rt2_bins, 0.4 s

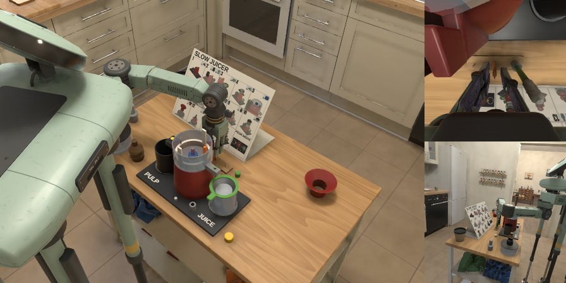R 549 -288 71, 0 0 -100, 47 88 0, 22. Base. Camera -441 -549 1100, 69 19 -70, 26 -97 -1

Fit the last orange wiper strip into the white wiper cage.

0 128 128 128 128 128 128 255 128 128 128
